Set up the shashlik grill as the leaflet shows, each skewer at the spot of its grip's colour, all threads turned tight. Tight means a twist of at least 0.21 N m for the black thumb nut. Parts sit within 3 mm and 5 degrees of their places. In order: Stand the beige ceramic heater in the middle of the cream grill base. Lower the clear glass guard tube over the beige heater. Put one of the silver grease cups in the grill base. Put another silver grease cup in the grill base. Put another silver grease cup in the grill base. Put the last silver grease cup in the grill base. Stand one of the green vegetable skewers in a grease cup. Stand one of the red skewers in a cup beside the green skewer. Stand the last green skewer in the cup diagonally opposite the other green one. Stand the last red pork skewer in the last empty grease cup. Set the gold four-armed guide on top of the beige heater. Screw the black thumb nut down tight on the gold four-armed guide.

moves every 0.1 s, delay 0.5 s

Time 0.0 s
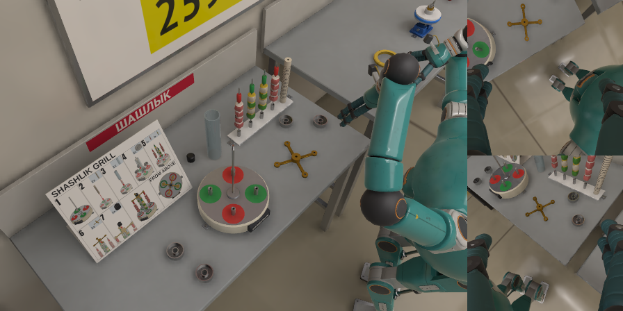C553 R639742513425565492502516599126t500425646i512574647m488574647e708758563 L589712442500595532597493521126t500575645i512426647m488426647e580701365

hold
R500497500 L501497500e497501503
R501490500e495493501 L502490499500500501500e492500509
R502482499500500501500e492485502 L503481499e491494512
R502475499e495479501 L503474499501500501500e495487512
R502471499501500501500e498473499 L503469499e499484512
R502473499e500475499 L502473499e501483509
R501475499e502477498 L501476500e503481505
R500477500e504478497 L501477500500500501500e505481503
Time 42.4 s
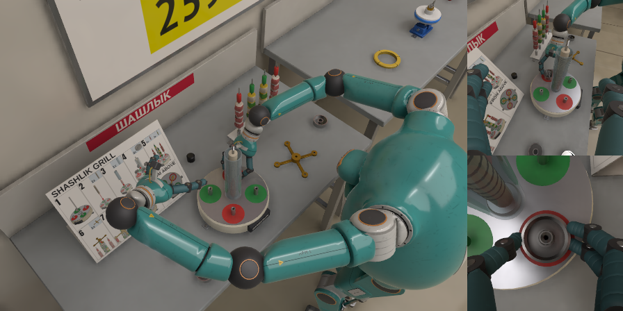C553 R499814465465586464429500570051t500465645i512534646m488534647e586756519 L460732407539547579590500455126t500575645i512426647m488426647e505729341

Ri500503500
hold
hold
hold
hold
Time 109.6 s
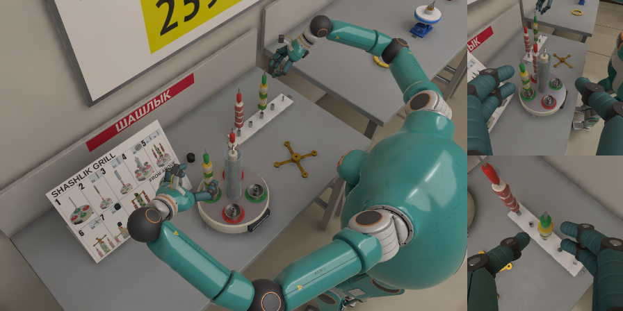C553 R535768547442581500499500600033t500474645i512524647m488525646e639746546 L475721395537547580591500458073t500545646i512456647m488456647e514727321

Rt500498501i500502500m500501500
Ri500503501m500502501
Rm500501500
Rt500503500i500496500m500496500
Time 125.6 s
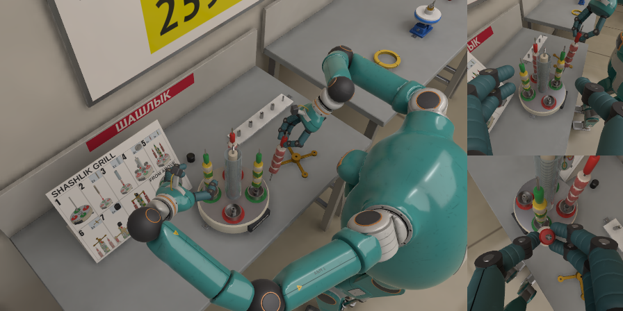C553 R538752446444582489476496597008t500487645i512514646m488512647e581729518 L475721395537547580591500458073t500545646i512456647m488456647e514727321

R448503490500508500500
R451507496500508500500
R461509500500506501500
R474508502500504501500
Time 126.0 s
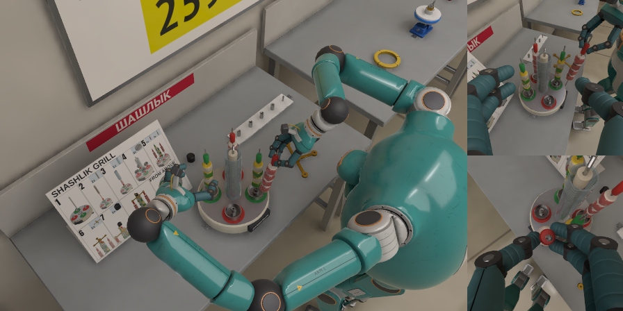C553 R525749428444583495485496599008t500487645i512514646m488511647e570719500 L475721395537547580591500458073t500545646i512456647m488456647e514727321

R487504502
hold
R500500501
hold
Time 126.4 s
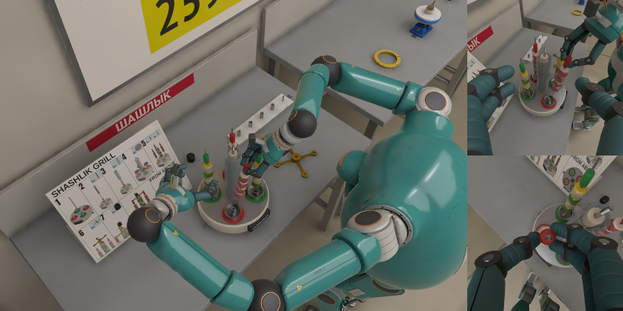C553 R504751424445583502497495600008t500487645i512514646m488512647e566719488 L475721395537547580591500458073t500545646i512456647m488456647e514727321

hold
hold
R500500500500500497500
R500501500499500494500
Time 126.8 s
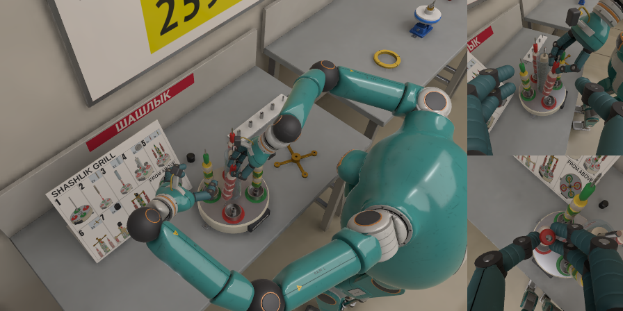C553 R499753424444583504499495600008t500487645i512514646m488511647e565719487 L475721395537547580591500458073t500545646i512456647m488456647e514727321

R499502499499500493500
R500502499500500493500
R500501499500500493500
R500500499500500494500
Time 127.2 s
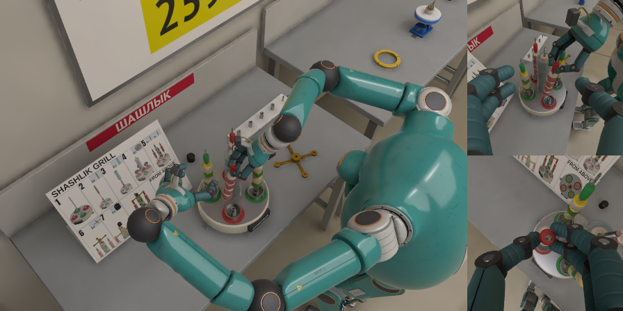C553 R499753424445584503499495600008t500487645i512514646m488511647e565719487 L475721395537547580591500458073t500545646i512456647m488456647e514727321

hold
R500500500500500499500i500491496m500493497
hold
hold
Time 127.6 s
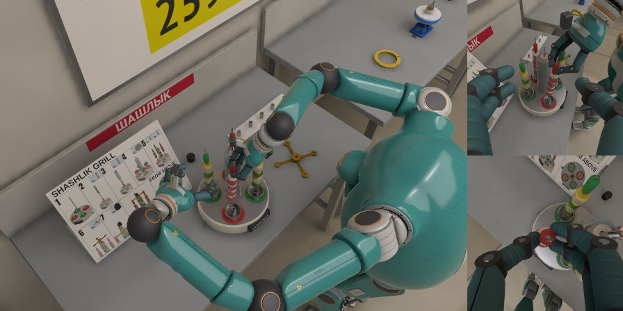C553 R499754424455589503499496600008t500487645i512514646m488511647e565719484 L475721395537547580591500458073t500545646i512456647m488456647e514727321

R501500500
R501502500
R501504500
R501505500
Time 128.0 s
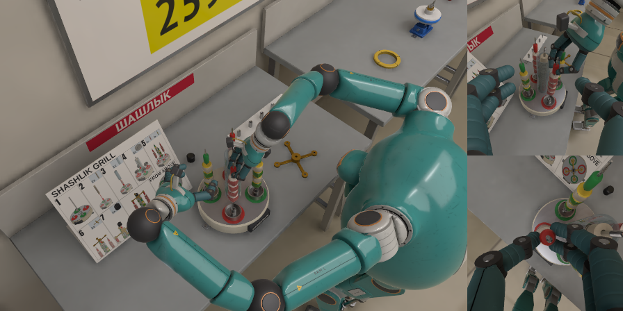C553 R499754424457590503498496600008t500487645i512514646m488511647e564719482 L475721395537547580591500458073t500545646i512456647m488456647e514727321

R501505500
R501505500
R500505500
R500505500
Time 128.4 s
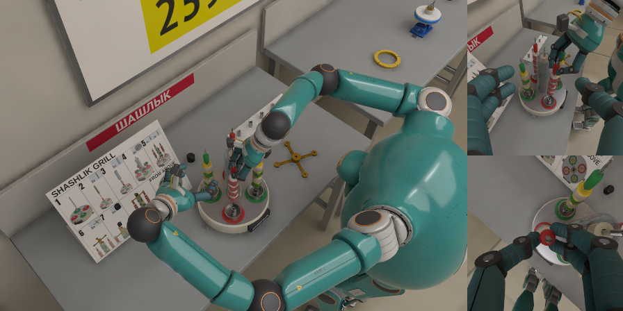C553 R499755424457590503499496600008t500487645i512514646m488511647e564719483 L475721395537547580591500458073t500545646i512456647m488456647e514727321

R500506500
R500506500
R499505500
R499505500
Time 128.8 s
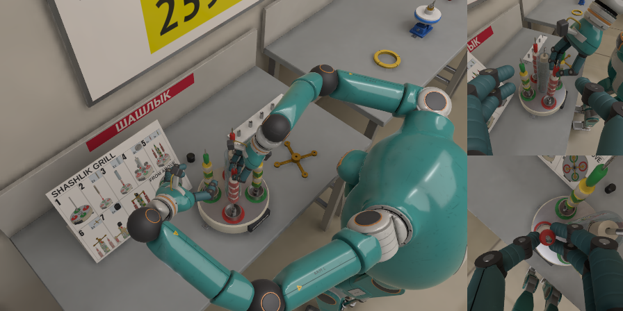C553 R500757424457590503498496600008t500487645i512514646m488511647e564721483 L475721395537547580591500458073t500545646i512456647m488456647e514727321

R500505500
R500505500
R499505500
R499505500
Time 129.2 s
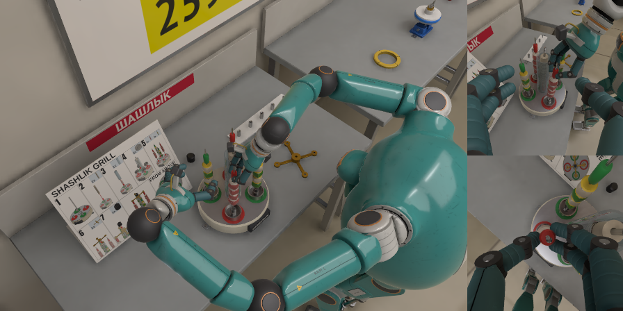C553 R499760424457590503499496600008t500487645i512514646m488511647e564722483 L475721395537547580591500458073t500545646i512456647m488456647e514727321

R500505500
R500505500
R499505500
hold
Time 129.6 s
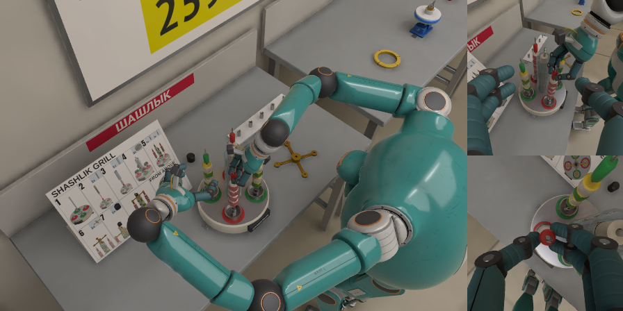C553 R499762424457590503499496600008t500487645i512514646m488511647e564723484 L475721395537547580591500458073t500545646i512456647m488456647e514727321

R500501500
hold
hold
Rt500508497i500493498m500495499
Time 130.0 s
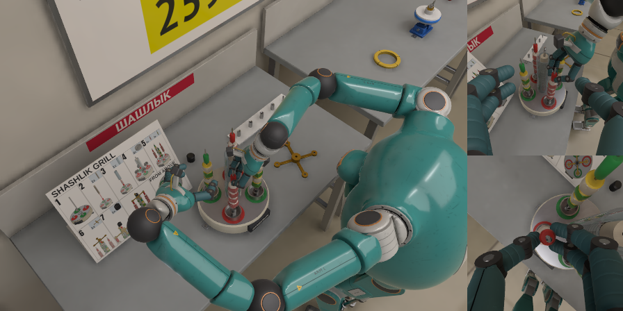C553 R499765424457590503499496600008t500487645i512514646m488511647e564725484 L475721395537547580591500458073t500545646i512456647m488456647e514727321

Rt500503499i500498499m500498499
Rt500499500i500501500m500501500
Rt500498500i500502500m500502500
Rt500497500i500503500m500503500
Rt500496500i500504500m500505500
Rt500492500i500507500m500508500
Rt500494500i500504500
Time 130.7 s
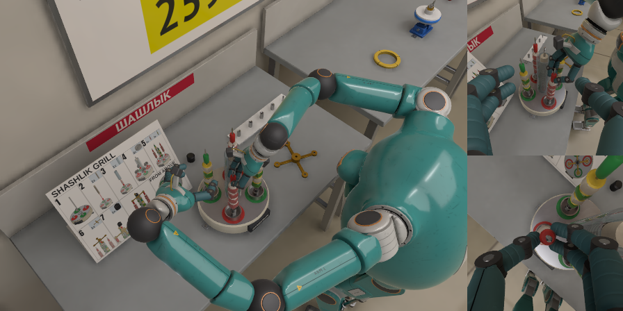C553 R499765424457590503499496600010t500487646i512515646m488512647e564725484 L475721395537547580591500458073t500545646i512456647m488456647e514727321

Ri500501500
hold
hold
hold
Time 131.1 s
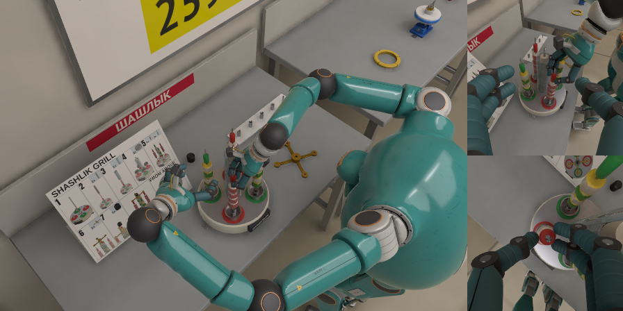C553 R499765424457590503499496600019t500482646i512520646m488517647e564725484 L475721395537547580591500458073t500545646i512456647m488456647e514727321

R505489500t500492500i500508500m500508500
R512477500t500484500i500516500m500516500
R520465503500499499500
R526461507e506483512
R532465517499498498500
R536474526499497497500e515485534
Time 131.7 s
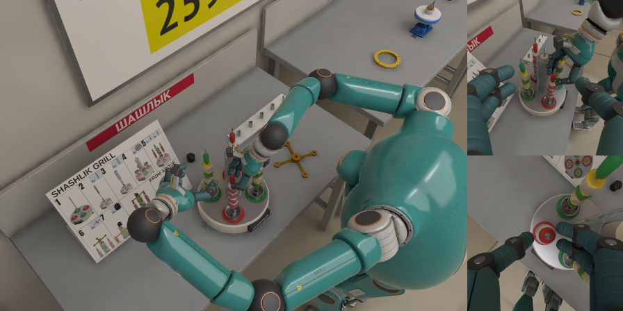C553 R499765424458590503499496600026t500478646i512521646m488522647e564724484 L475721395537547580591500458073t500545646i512456647m488456647e514727321

R538487534500497497500e520486542
R538498538500497497500e523495544
R536511540500497496500
R533518540500497496500
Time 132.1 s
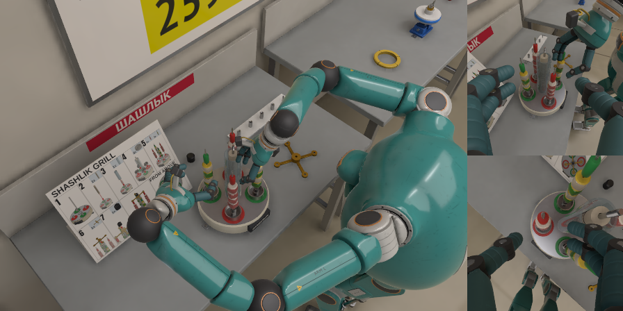C553 R508750426458591502497497600056t500463646i512536646m488536647e567717490 L475721395537546580591500458073t500545646i512456647m488456647e514727321

R529526538500497497500
R527530537500498497500
R525534535500498497500
R523537534500498498500
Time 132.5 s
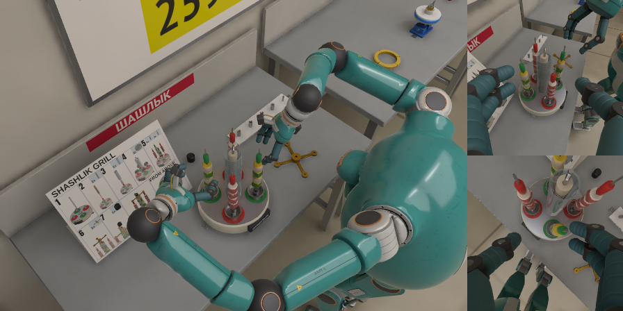C553 R525746441461592499492497600057t500462646i512537646m488537647e576715508 L475721395537546580591500458073t500545646i512456647m488456647e514727321

R521539532500498498500
R519541531500498498500
R518542530500499498500
R518543529500499498500
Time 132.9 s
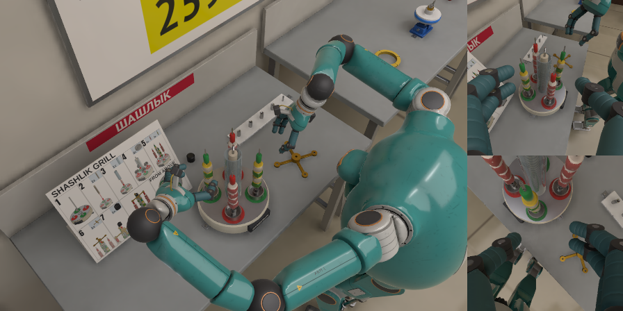C553 R537757457465594498489498599057t500462646i512537646m488537647e588725525 L475721395537546580591500458073t500545646i512456647m488456647e514727321

R518544528500499498500e538530516
R518545527
R517545526500500499500
R517545525500500499500
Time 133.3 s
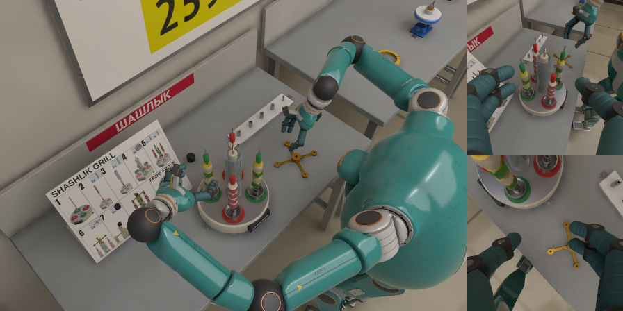C553 R546774470467594496485499599057t500462646i512537646m488537647e604736536 L475721395537546580591500458073t500545646i512456647m488456647e514727321

R518544522
R518541520500500499500
R515532515
R511521510500500499500
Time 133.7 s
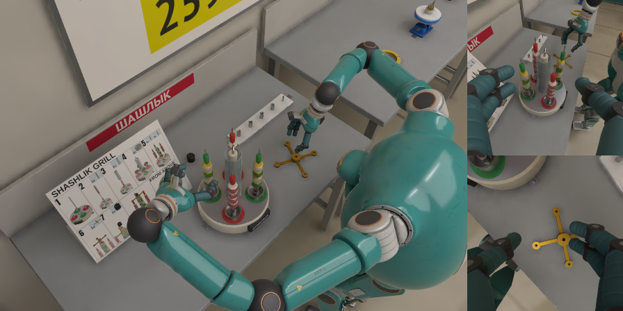C553 R554793482469595496484499599057t500462646i512537646m488537647e621747543 L475721395537547580591500458073t500545646i512456647m488456647e514727321

R506510505
R502503501500500500500
hold
hold
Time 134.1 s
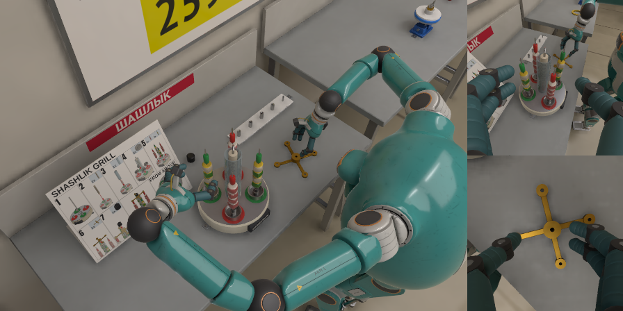C553 R562811491471596495484500599057t500462646i512537646m488537647e635753544 L475721395537547580591500458073t500545646i512456647m488456647e514727321

R496508500t500504500i500496500m500496500
R493518500t500503500i500498500m500498500
R492524500t500507499i500495500m500495499
R492524499t500501500i500499500m500499500
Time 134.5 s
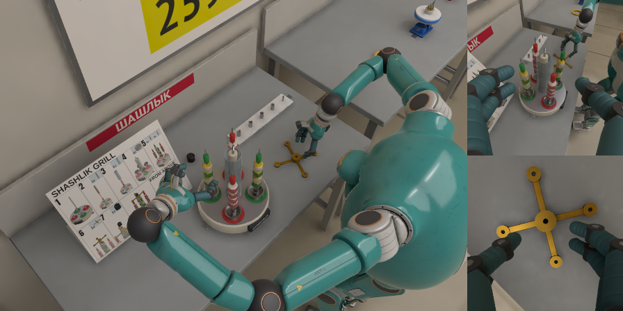C553 R564815493471596495484500599057t500462646i512537646m488537647e637753544 L475721395537547580591500458073t500545646i512456647m488456647e514727321

R493521499t500505499i500496499m500495499
R496516499t500499500i500499500m500499500
R498509500m500499500
R499503500
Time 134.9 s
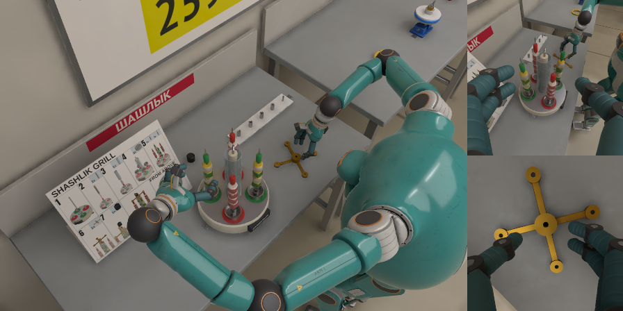C553 R562820493471596495484500599053t500465646i512535646m488535647e635758543 L475721395537547580591500458073t500545646i512456647m488456647e514727321

hold
hold
Rt500504500i500496500m500496500
Ri500495500m500495500
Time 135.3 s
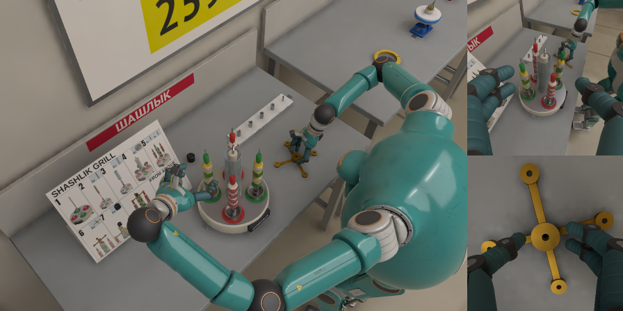C553 R560829493471596495484500599047t500468645i512532646m488532646e634762542 L475721395537547580591500458073t500545646i512456647m488456647e514727321

Rt500505500
Rt500504500i500495500m500495500
Rt500504500i500495500m500495500
Rt500504500
Rt500504500i500495500m500496500
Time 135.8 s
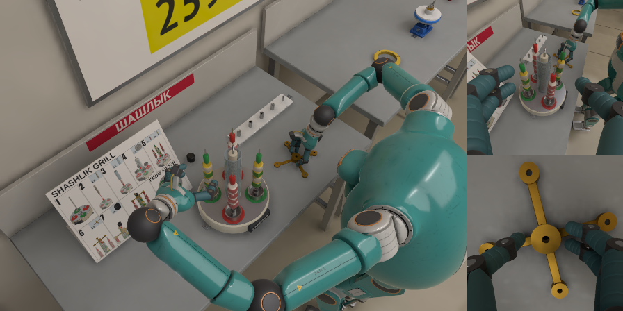C553 R560829493471596495484500599043t500469645i512530646m488529646e634762541 L475721395537547580591500458073t500545646i512456647m488456647e514727321

Rt500504500i500495500m500496500
Rt500504500m500496500
Rt500499500i500495500m500501500
Rt500503499i500498499m500498499
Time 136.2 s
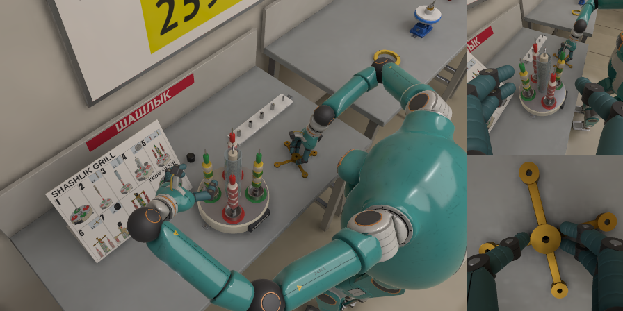C553 R560829493471596495484500599033t500474645i512524646m488524646e634762542 L475721395537547580591500458073t500545646i512456647m488456647e514727321

Rt500509497i500494498m500493498
Rt500515495i500491497m500489497
Rt500512497i500493498m500491498
Rt500511497i500492498
hold
Rt500511496m500490497
Ri500492497
Rt500512496i500491497
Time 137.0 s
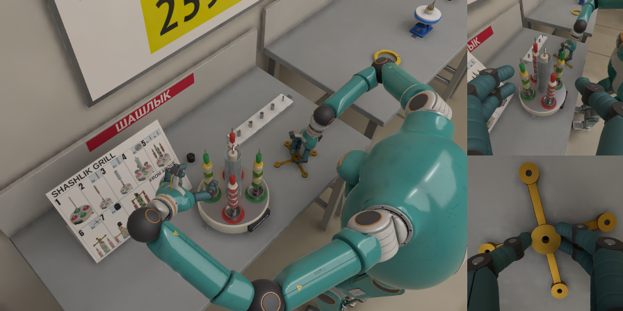C553 R560829493471596495484500599026t500478645i512519646m488522646e634762542 L475721395537547580591500458073t500545646i512456647m488456647e514727321

R500498500
R500487500500499500500t500513496
R499474500m500489497
R497460499t500514495i500490497m500488497
R494451496500499500500t500515494i500489496m500487496
R491446495
R490446494500499499500
R488447493
R486448493
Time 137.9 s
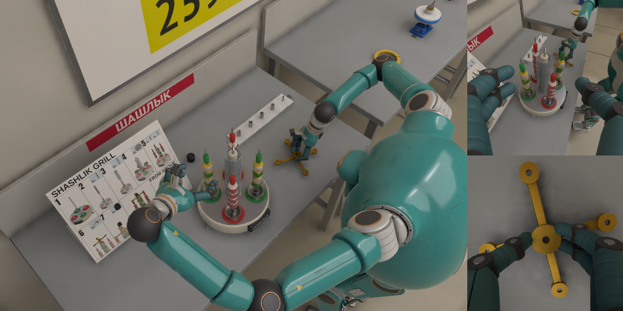C553 R559821493471596495483500599025t500478645i512519646m488522646e633757543 L475721395537547580591500458073t500545646i512456647m488456647e514727321

R484447492500501499500e474472496
R483448490e472471493
R481450488500502500500
R480452488500503500500
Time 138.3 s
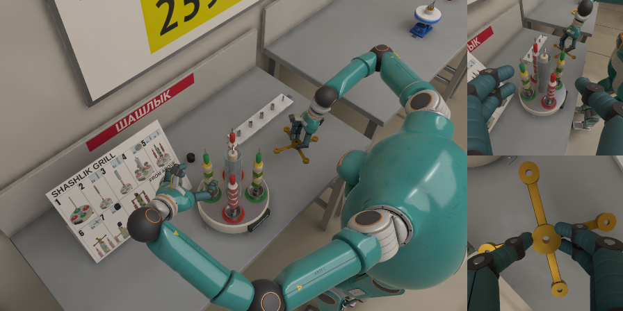C553 R556799491472596495482500598025t500478645i512519646m488522647e625746544 L475721395537547580591500458073t500545646i512456647m488456647e514727321

R478453486500503499500
R475453484500503499500
R473456482501504500500
R471459480501505500500e468467475
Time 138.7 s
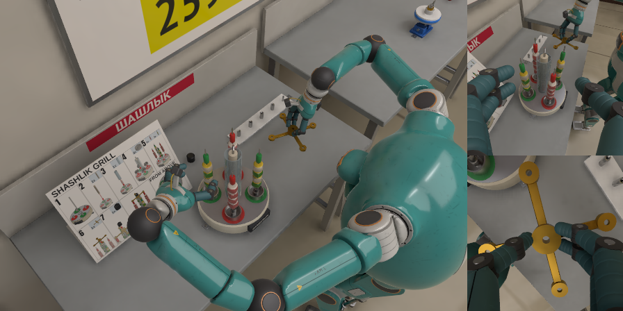C553 R548776487472596495483500599025t500478645i512519646m488522647e614735541 L475721395537547580591500458073t500545646i512456647m488456647e514727321

R468463477500506500500e470462471
R466467474500507500500e470468467
R464472471500507500500e468476461
R462479468500507500500
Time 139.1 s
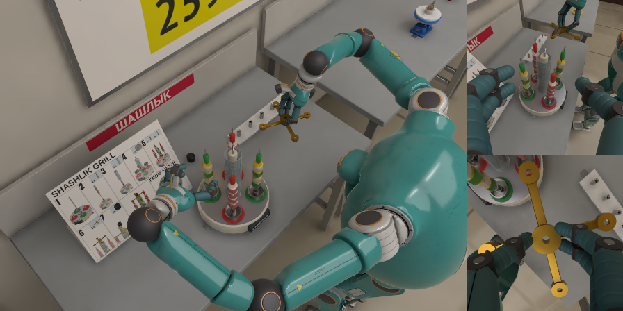C553 R538756481473596497488500599025t500478645i512519646m488522647e599724533 L475721395537547580591500458073t500545646i512456647m488456647e514727321

R461487466500508500500
R462495463501509500500
R465503462501509500500
R469509464500508501500
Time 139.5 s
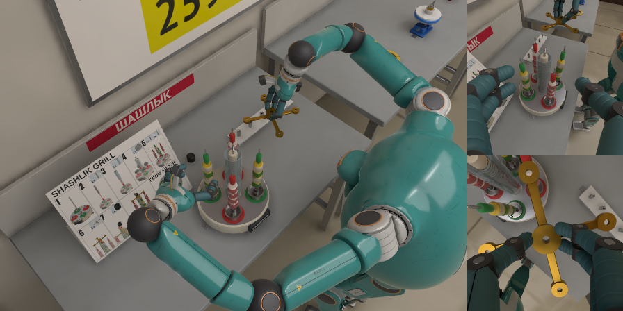C553 R524741470474597500497499600025t500478645i512519646m488522647e585710518 L475721395537547580591500458073t500545646i512456647m488456647e514727321

R477511471500506501500
R486509481500504501500
R493505491
R498502498500501500500
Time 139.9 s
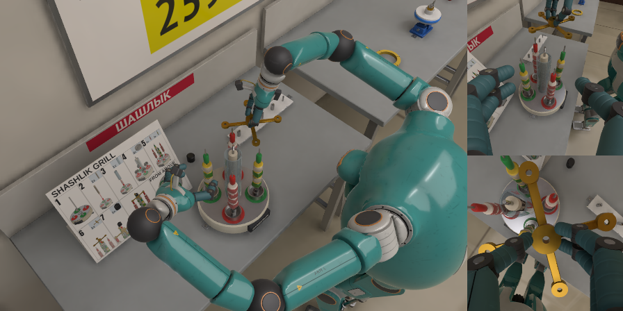C553 R508737455476597504509499600025t500478645i512519646m488522647e573705497 L475721395537547580591500458073t500545646i512456647m488456647e514727321

hold
hold
hold
R500501500500500501500
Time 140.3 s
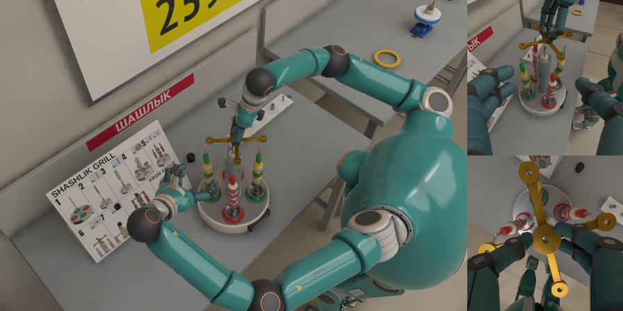C553 R499741444476597506517498598025t500478645i512519646m488522647e568706486 L475721395537547580591500458073t500545646i512456647m488456647e514727321

R499503500
R498505500500499501500
R498505500
R498504500500500501500
R498504500500500501500
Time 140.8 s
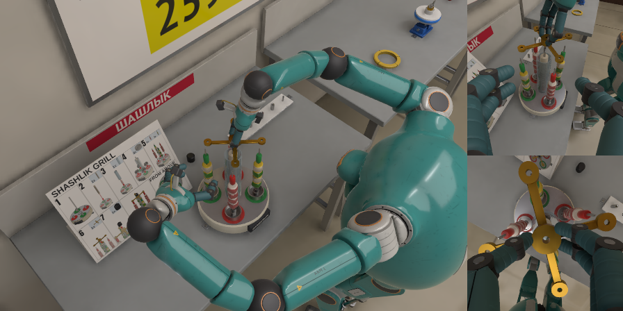C553 R499741444476597506518498598025t500478645i512519646m488522647e568706486 L475721395537547580591500458073t500545646i512456647m488456647e514727321

R499504500
R500505500
R500505500
R500505500
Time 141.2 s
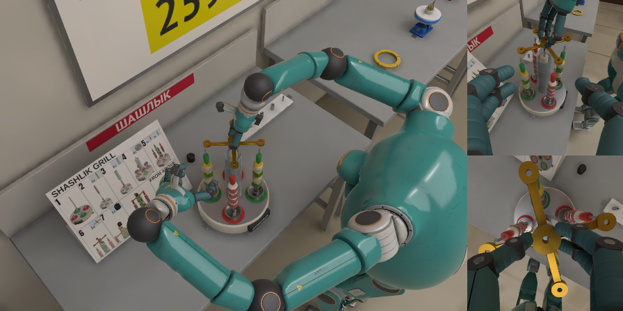C553 R498743444474596506517499598025t500478645i512519646m488522647e568707486 L475721395537547580591500458073t500545646i512456647m488456647e514727321

R500505500
R500505500
R500505500
R500505500
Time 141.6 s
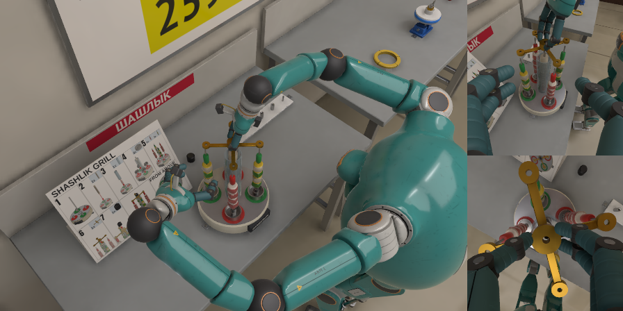C553 R497745444474596506517499599025t500478645i512519646m488522647e568708487 L475721395537547580591500458073t500545646i512456647m488456647e514727321

R500505500
R500504499
R500504499
R500505500
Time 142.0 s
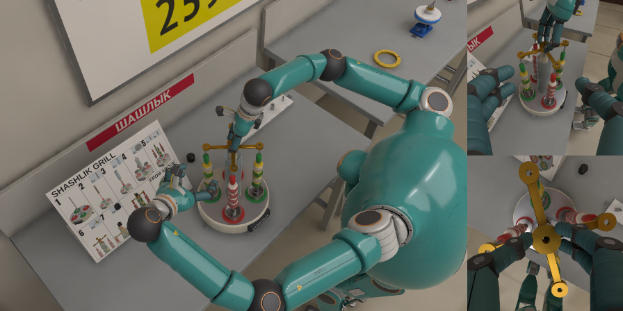C553 R497748444474596506517499598025t500478645i512519646m488522647e568710488 L475721395537547580591500458073t500545646i512456647m488456647e514727321

R500505500
R500505500
R500505500
R500505499
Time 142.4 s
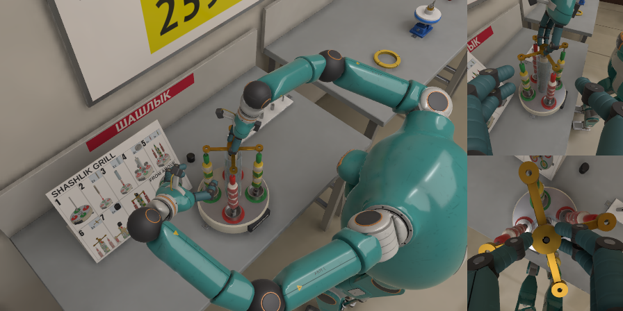C553 R497750444474596506517499598025t500478645i512519646m488522647e568711488 L475721395537547580591500458073t500545646i512456647m488456647e514727321

R500504499
R500504499
R500503500
hold
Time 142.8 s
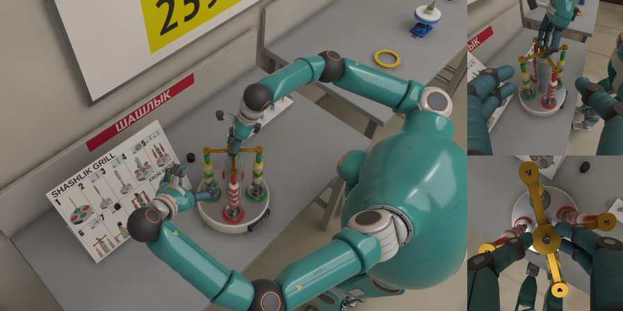C553 R497752444474596506517499599025t500478645i512519646m488522647e567712489 L475721395537547580591500458073t500545646i512456647m488456647e514727321

hold
Rt500511497i500491497m500490497
Rt500504499i500497499m500496499
Rt500499500i500501500m500501500
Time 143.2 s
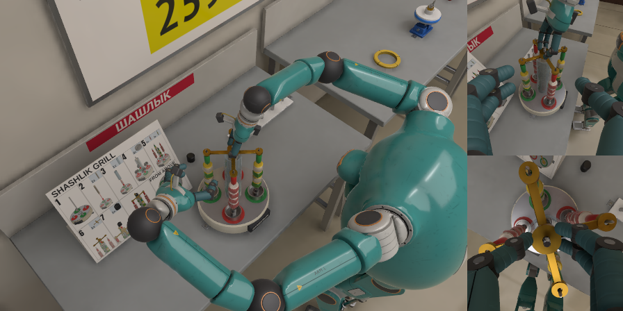C553 R497754444474596506517499598025t500478645i512519646m488522647e567713489 L475721395537547580591500458073t500545646i512456647m488456647e514727321

Rt500498500i500502500m500502500
Rt500497500i500503500m500503500
Rt500496500i500504500m500504500
Rt500494500i500508500m500506500
hold
Rm500503500
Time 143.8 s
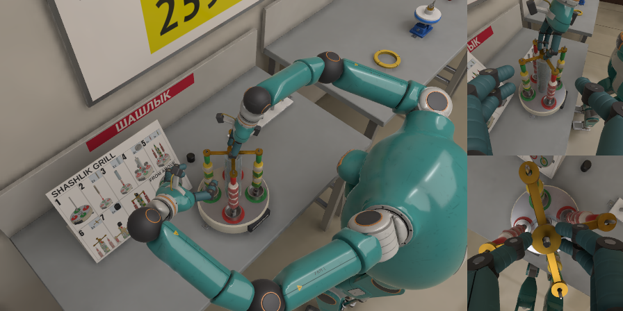C553 R497754444474596506517499599029t500476645i512521646m488524647e567713489 L475721395537547580591500458073t500545646i512456647m488456647e514727321

hold
Rt500499500
hold
hold
R503490499t500496500i500504500m500504500
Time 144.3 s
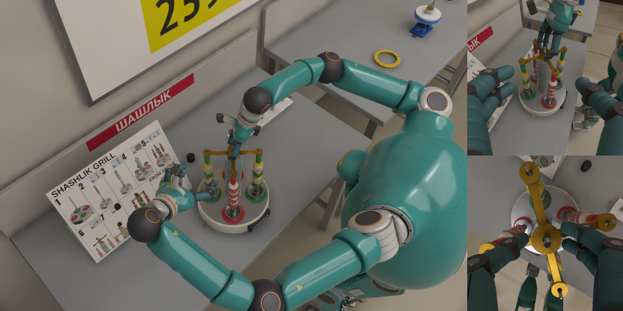C553 R497754444474596506517499599041t500470645i512528646m488530647e567713489 L475721395537547580591500458073t500545646i512456647m488456647e514727321

R507478499500500501500
R513467501501498505500
R520463504501496508500
R527462510501494511500
R532464515501493512500
R534469518501493513500
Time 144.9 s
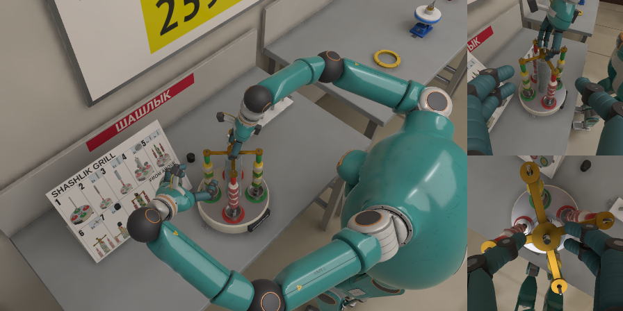C553 R499750444473596506517499599048t500467645i512532646m488532647e568711489 L475721395537547580591500458073t500545646i512456647m488456647e514727321

R536471519501494513500
R537474520500493512500
R539474520500493512500
R539477521500493513500
